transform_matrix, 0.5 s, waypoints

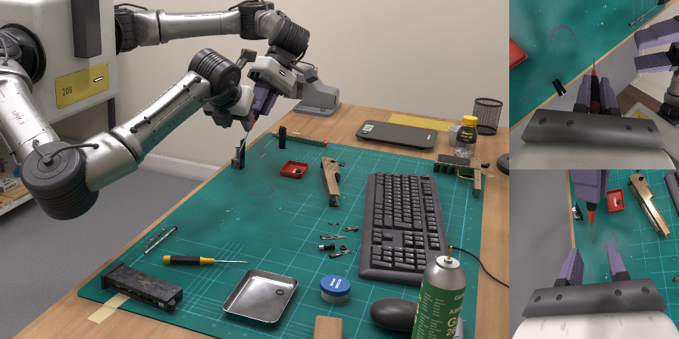R 502 -56 181, 0 71 -70, 100 0 0, 40. L 512 52 180, -17 -55 -82, -51 -66 55, 14. Base. Camera 919 -1139 554, -30 87 -38, 94 34 5
right matrix: -0.006 1.000 0.000 0.502 0.702 0.005 0.712 -0.056 0.712 0.005 -0.703 0.181; gripper: 0.040
left matrix: 0.846 -0.506 -0.170 0.512 -0.508 -0.665 -0.548 0.052 0.164 0.550 -0.819 0.180; gripper: 0.014
base: 0.000 0.000 0.000

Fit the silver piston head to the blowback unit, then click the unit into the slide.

right matrix: -0.007 1.000 0.000 0.502 0.704 0.005 0.710 -0.056 0.710 0.005 -0.704 0.181
left matrix: 1.000 0.000 -0.005 0.502 -0.003 -0.712 -0.702 0.026 -0.003 0.702 -0.712 0.162; gripper: 0.000
base: 0.000 0.001 0.000
